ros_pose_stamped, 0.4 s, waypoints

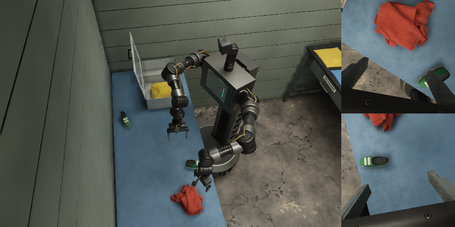R 548 142 283, 13 28 -95, 91 -42 0, 109. L 582 461 222, 0 0 -100, 1 -100 0, 109. Base. Camera 1086 885 1772, -33 -51 -80, -84 54 0
right_pose: {position: {x: 0.5478, y: 0.1422, z: 0.2828}, orientation: {x: -0.831, y: -0.533, z: -0.131, w: 0.085}}
right_gripper: {position: 0.1087}
left_pose: {position: {x: 0.5823, y: 0.4612, z: 0.2216}, orientation: {x: 1.000, y: 0.005, z: -0.001, w: 0.002}}
left_gripper: {position: 0.1088}
base: {forward: 0.0000, left: 0.0000, turn_left: 0.000}

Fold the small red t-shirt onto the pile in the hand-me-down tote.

right_pose: {position: {x: 0.5456, y: 0.1315, z: 0.2834}, orientation: {x: -0.828, y: -0.536, z: -0.139, w: 0.089}}
left_pose: {position: {x: 0.5824, y: 0.4592, z: 0.2220}, orientation: {x: 0.999, y: -0.042, z: -0.004, w: -0.008}}
base: {forward: 0.0000, left: 0.0000, turn_left: 0.001}
